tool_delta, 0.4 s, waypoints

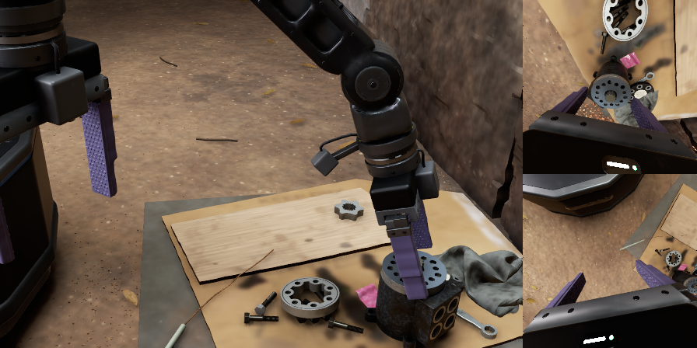R -181 302 460, 0 100 0, 52 0 85, 110. L 206 493 633, 31 95 -9, 28 0 96, 95. Camera 601, 0 50 87, 100 -1 0

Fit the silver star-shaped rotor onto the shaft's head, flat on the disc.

R500500500500500500500 L502525462500500500497
